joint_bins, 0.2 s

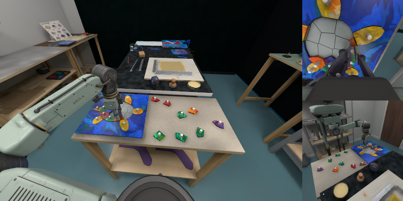R joints -88 97 77 114 -102 -98 53, 602 219 43, 0 0 -100, -99 -16 0, 9. Torso joints 619. Base. Camera 239 7 495, 74 6 -67, 9 -100 0

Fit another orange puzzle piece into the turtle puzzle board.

127 127 129 129 129 128 128 15 128 128 128 128
